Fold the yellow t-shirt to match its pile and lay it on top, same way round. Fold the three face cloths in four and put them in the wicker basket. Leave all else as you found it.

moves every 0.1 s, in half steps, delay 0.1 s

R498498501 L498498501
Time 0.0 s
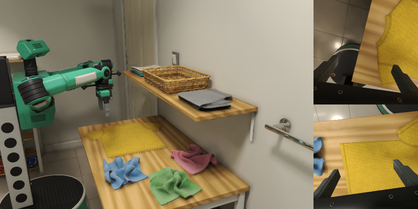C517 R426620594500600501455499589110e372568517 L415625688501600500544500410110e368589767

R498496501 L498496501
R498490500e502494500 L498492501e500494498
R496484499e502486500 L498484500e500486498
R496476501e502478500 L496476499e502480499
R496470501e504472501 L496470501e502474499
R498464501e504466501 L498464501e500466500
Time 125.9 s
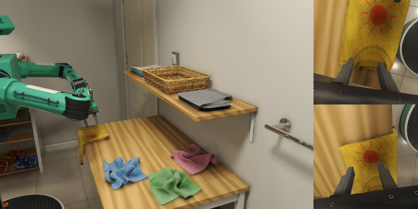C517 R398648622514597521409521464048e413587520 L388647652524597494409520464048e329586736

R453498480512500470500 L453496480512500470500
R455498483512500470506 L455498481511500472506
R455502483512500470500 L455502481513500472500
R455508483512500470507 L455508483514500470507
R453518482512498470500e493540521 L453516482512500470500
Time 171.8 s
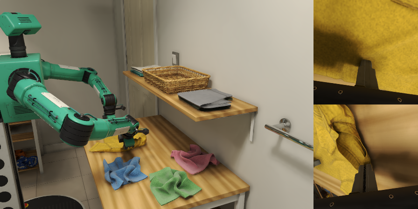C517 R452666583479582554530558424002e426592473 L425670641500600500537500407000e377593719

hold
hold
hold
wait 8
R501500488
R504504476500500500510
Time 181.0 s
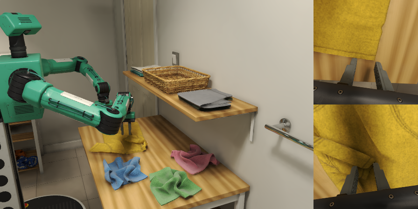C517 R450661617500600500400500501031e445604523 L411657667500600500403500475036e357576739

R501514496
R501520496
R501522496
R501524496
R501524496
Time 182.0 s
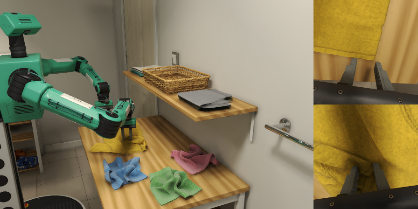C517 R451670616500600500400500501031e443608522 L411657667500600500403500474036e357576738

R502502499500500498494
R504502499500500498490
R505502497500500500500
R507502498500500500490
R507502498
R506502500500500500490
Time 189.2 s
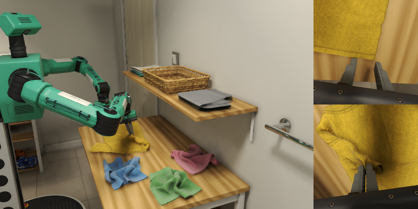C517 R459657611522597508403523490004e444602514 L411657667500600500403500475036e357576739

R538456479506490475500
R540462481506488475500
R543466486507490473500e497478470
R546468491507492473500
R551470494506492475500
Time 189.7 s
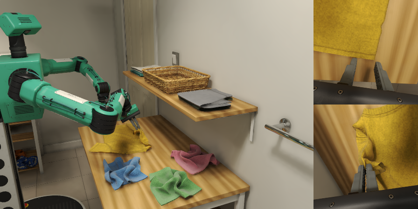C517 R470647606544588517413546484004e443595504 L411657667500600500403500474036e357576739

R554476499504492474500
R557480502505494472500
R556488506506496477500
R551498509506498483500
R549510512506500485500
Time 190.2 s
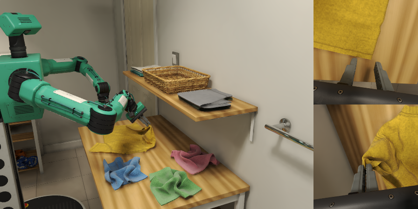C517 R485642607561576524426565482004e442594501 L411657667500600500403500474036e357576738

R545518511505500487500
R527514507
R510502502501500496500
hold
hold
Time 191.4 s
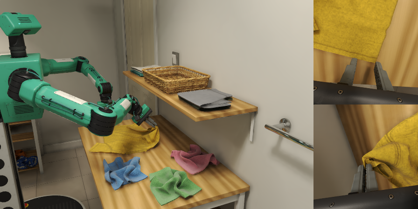C517 R493645609566570526431571484004e442597502 L417658667499600500404499472035e361576736

L571508495500488498500
L569508497500488498500
L569508495500490498500
L569508495500490498500e543508461
L571508495500488500497
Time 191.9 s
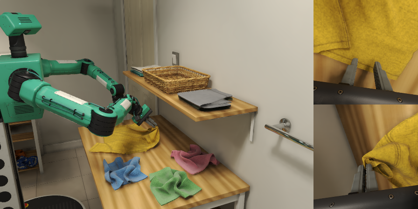C517 R493645609566570526431571484004e442597502 L436661665500600500408500462033e372579727

L567506496500488500500
L540504498
L513500499
L498498500500500498500
hold
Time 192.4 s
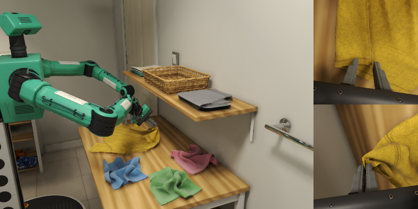C517 R493645609566571526431571484004e442597502 L450663664499600500411499455030e379581720

hold
hold
L500504500500498500500
L502510499500496500500
L504514499500494500500
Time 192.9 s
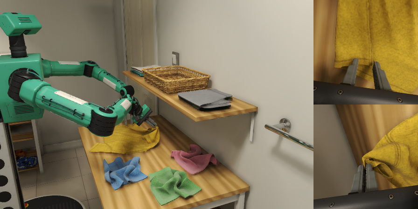C517 R493645609566570526431571484004e442597502 L450663664500600500411500454030e379581720

L507516498500494500500
L507518498500492498500
L507518498500492498500
L504516499500494500500
L504512499500496500500
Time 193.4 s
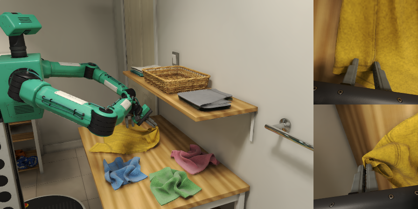C517 R493645609566570526431571484004e442597502 L452668664500600500414500449030e381584717

hold
hold
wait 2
L500500500500500500494
L501500502500500500490
L503502503
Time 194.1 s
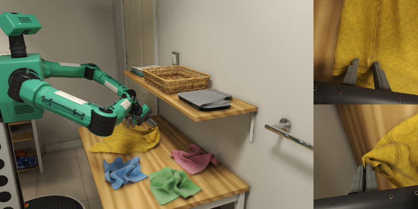C517 R493645609566570526431571484004e442597502 L453669663500600500415500448024e381585716

L503502505500500500494
L503500505
L503502505500500500495
L503502505
L503500505500500500497
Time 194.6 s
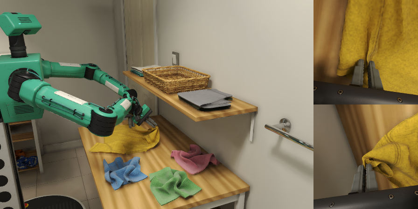C517 R493645609566570526431571484004e442597502 L454669664500600500415500448010e382585716

L503502505
L501502504
hold
hold
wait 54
L500488506505504489500e496484509
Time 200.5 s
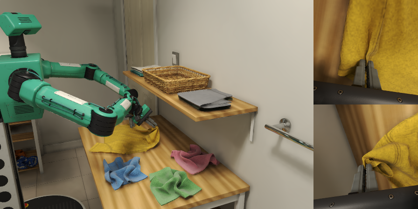C517 R493645609566570526431571484004e442597502 L455669665500600500415500448005e382586715

R502498500 L501476511509510480500
R504498501 L503470513510512476500
R506498501 L503472513510512476495
R508502502 L504474516512512476500
R512504501 L506480516514512477500
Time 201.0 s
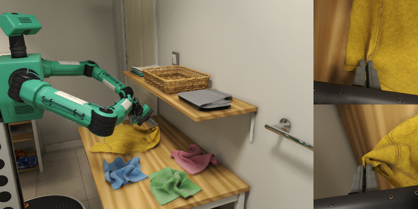C517 R494645609566570526431571484004e442597503 L456664667516598506413517455003e379580720

R520506501502502500500e504496509 L513482522514512477500
R531510499 L518482527514512479500
R537512499502502500500 L523484531514512479500
R539518499502502500500 L527488532514512477500
R541518500502502500500 L530488528514510477500
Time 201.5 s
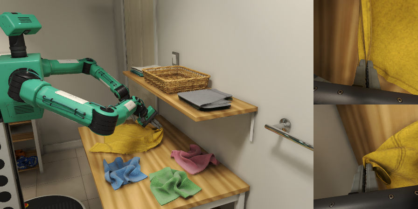C517 R501648609566571526430570486004e443597504 L461660673537592515414540468003e376577724

R539520499502502500500 L532492522513510481500e505498495
R535520500 L533498518512508484500
R533524500 L533504516512506486500
R533530500500502498500 L531510516510504486500
R531534501 L533514516510504486500
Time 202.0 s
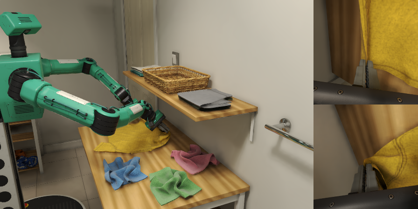C517 R511654609566571526430570488004e443599508 L470659679553582521420557481003e376577724

R531534501 L535520515509504488500
R529532501502502500500 L534522511509504490500
R516522500 L521514505504502493500
R504506499500500500500
R498496500 L498498501500500498500
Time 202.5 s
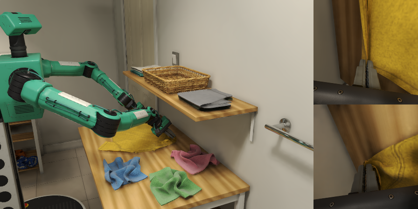C517 R519663610566571526429570490004e443603513 L479664682562575525426566487003e378582721

hold
hold
R486478499 L496492499500500502500
R472456497 L492486498499500504500
R464446495 L488482499499500504500
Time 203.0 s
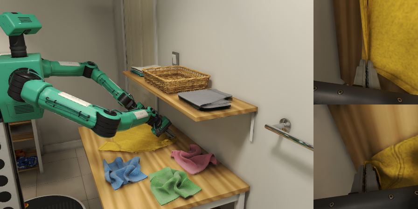C517 R518662610566571526429570489004e443602512 L479663682562575524426566487003e378582721

R462452495 L488486499499500506500
R462460495e502482484 L492488500499500506500
R460468496e501484486 L492492498499500506500
R458480496500500502500 L490494500497500505500
R454488493499500504500 L488496499497500505500
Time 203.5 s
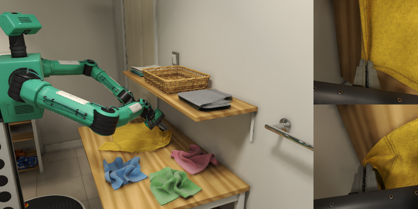C517 R508651609566570526429570489004e443597506 L476660682558578523422562487003e377579722

R451494492497500505500 L488498497496500507500
R447496491496500507500 L491500496498500510500e508488494
R445498488496500509500 L490500498498500510500
R443498488496500509500 L488502497495500511500
R443500488496500509500 L488502499495500511500
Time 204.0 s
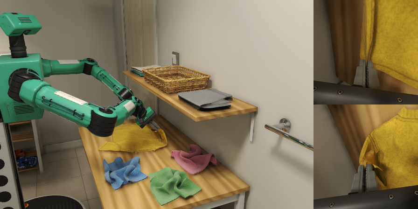C517 R495649606562575525426566487004e442597502 L474661681552583521418555485003e378577722

R443500488496500509500 L490500500496500509500
R447500491495500511500e500494494 L490502500496500509500
R449502491495500513500e502492500 L490502500495500511500
R452508492494502515500 L492504500497500512500
R454516493494500517500 L492506498498500510500
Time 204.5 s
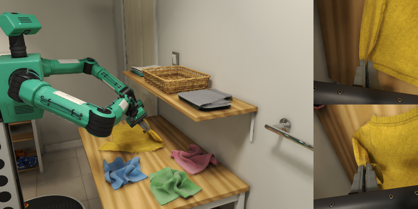C517 R481649603554581521420558485004e441596499 L472662681544588517413546483003e378576722

R457526491493500519500 L492508498496500509500
R457534491493500519500 L492508500495500511500
R456540493491500518500 L492510500495500511500
R458546494491500518500 L494512499496500509500
R463550493493500519500 L494512499496500509500
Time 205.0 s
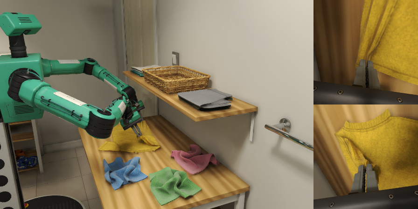C517 R470657601540590516411543482004e441598500 L470664680535593514409537481003e379577721

R467550492493500519500 L494512499498500510500
R479532495495500511500 L496508499499500506500
R490510500
hold
hold
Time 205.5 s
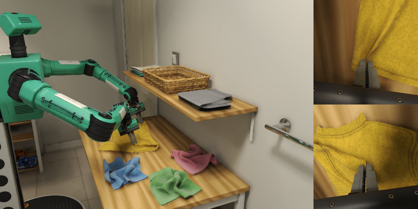C517 R463667600529595512407531480004e440602501 L470667680529595512407531480003e380579719

R494496500500502500500
R487496503502504500500 L498498501
R483496504502506500500
R481494503502508500500
R481494503502506500500
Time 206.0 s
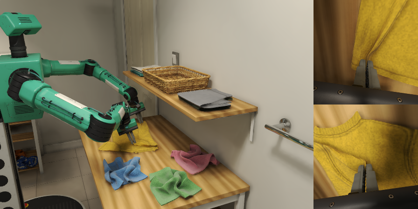C517 R461667601529595512406531483004e440602502 L469667680529595512407531480003e380579719

R483496504502506500500
hold
hold
R498498500
hold
R498498500500500500506 L498498500500500500510
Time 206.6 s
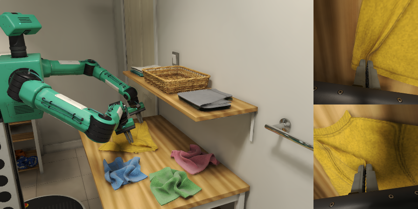C517 R458666601529595512406531487004e440603502 L469667680529595512407531480003e380579719

R496498499 L496496499500500500507
R492500498500500500511 L492494498500500500509
R488498497e503494503 L488494497
R484496496500500500510 L484494496500500500517
R484494496 L483494496
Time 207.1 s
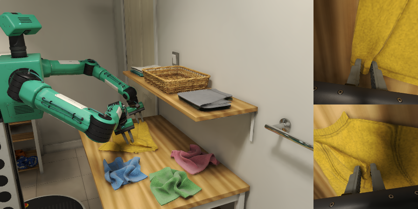C517 R457666601529595512406531487029e440603502 L468666680529595512407531480028e379578720

R480494497 L481494495
R474494496 L475494494
R469492492500500500506 L468492494500500500506e491490510
R457484489 L455484491e483484518
R449480489 L450478487e483484518
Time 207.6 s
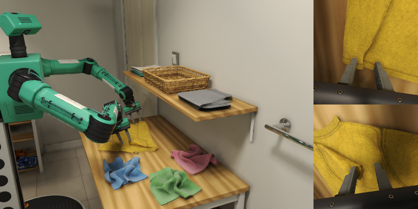C517 R451665600529595512406530487036e439603500 L462665679529595512407531480036e377577723

R463486493 L465484493
L486494497
hold
hold
hold
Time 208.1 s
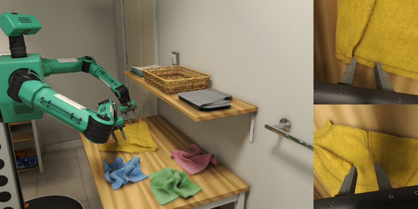C517 R445663598529595512406530487036e439603499 L456662677529595512407531480036e374574726

hold
R498496501
R498496501
hold
hold
R474502496496498507500 L467500492496500507500
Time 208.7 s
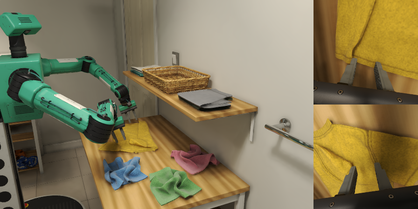C517 R445662599529595512406530487036e439603499 L456662677529595512407531480036e374574726

R449504491492496516500 L436502484494500517500
R436506490491496518500 L424504483491500520500
R438506491491496518500 L424504481491500520500
R441506489491496520500 L424504481493500519500e484500513
R441506489491494520500 L425504479493500519500e487494511
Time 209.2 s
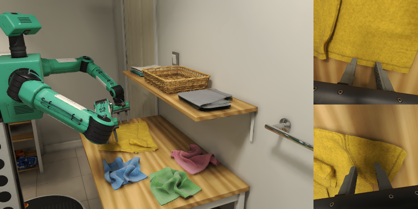C517 R432664596515599506403516482036e439604501 L440664673514599506403515479036e370575730

R439506489491494520500 L424502481493500521500
R443506490491496518500 L428502482493500521500
R465502493495498511500 L455500489
R486500497 L483500496497500503500
hold
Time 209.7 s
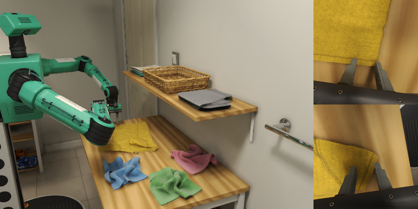C517 R419665594500600500402500478036e438607503 L424665670501600501402501479036e366574733

hold
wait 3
R500500500
hold
hold
hold
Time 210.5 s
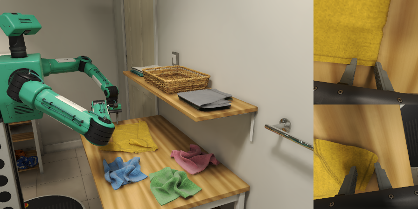C517 R420665594500600500402500478036e438607503 L424665669500600500402500479036e365574733

R499506498 L498506500
R497512495500500500497 L499512498500500500497
R498518493 L497518497
R500520492 L499520498
R500520492 L499520498
R500516494 L499514498
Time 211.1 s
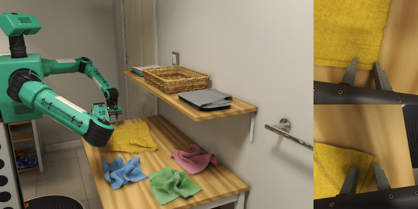C517 R420669593500600500402500478033e437608502 L424668669500600500402500479033e366577732

R499508498 L499508498
hold
hold
R500506498500500500494 L500504500500500502494
R504506499500500500490 L502502500500500502490
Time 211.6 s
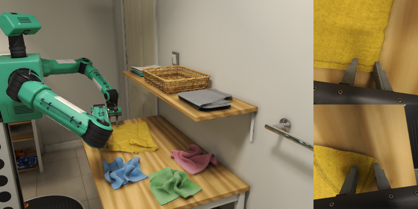C517 R420671593500600501402500478033e437609501 L424670669501600500402501479033e367578732

R506506500 L504502501
R506506500498500500492 L504504499500500500492
R506506500 L506504501
R506506501500500498494 L506502501500500500495
R508506502 L506504501
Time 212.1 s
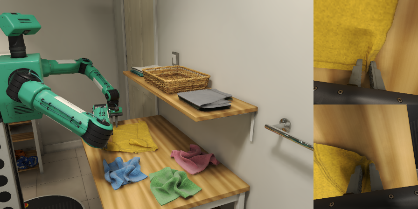C517 R421671593500600500402500478016e437608501 L425670669500600500402500478015e367578731

R508506500500500500497 L504504501500500500497
R508506500 L506502501
R506506501 L506504501
R504506501
hold
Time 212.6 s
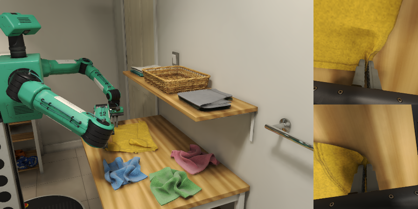C517 R423671593500600501402500478005e437608501 L427670669500600500402500478006e368578731

hold
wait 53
R495496497 L494494499500498500500
R489488495 L487486495
R483486494500496498495e502490499 L481488493500498500495
R481488493 L477492492500496500500
